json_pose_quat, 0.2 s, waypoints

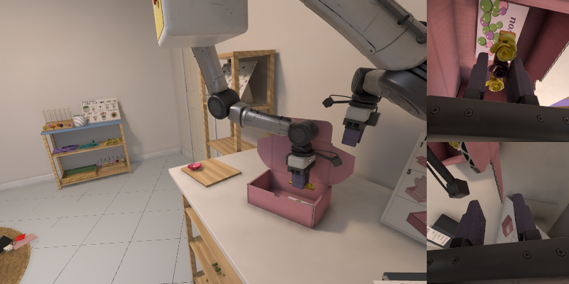R 435 -112 1052, -11 10 -99, 86 52 -4, 38. L 306 -55 905, 0 0 -100, -85 -52 0, 27. Base. Camera -136 -646 1293, 23 92 -31, 96 -27 -7
{"right": {"position": [0.435, -0.112, 1.052], "rotation": [0.071, -0.491, -0.868, -0.017], "gripper": 0.038}, "left": {"position": [0.306, -0.055, 0.905], "rotation": [0.001, 0.872, -0.490, -0.001], "gripper": 0.027}, "base": [0.000, 0.000, 0.000]}

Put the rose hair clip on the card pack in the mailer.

{"left": {"position": [0.306, -0.055, 0.841], "rotation": [0.002, 0.870, -0.493, 0.003], "gripper": 0.023}}
